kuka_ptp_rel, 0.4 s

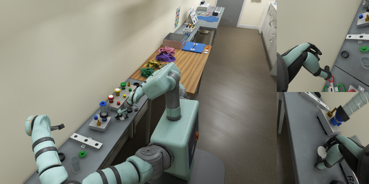R joints 82 82 -101 117 59 -27 49, 480 -254 798, -1 0 -100, 81 58 0, 21, tips 14 15 91, 14 60 91, 5 37 62. L joints 89 83 -57 95 119 -79 32, 575 295 1076, 0 0 -100, -90 44 0, 29, tips 13 -11 91, 13 -68 92, 5 -36 62. Torso joints 194. Base. Camera -52 687 1764, 33 -76 -56, -91 -40 2

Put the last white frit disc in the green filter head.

R: PTP_REL {A1 0.94, A2 1.03, A3 -0.27, A4 0.63, A5 1.15, A6 -0.09, A7 -0.73}
R: GRIP(4.1)
R: SET_thumb({thumb_x -0.2, thumb_y 3.6, thumb_z -1.0})
R: SET_index({index_x 0.5, index_y -4.1, index_z -0.9})
R: SET_middle({middle_x 0.0, middle_y 0.1, middle_z -2.8})
L: GRIP(28.6)
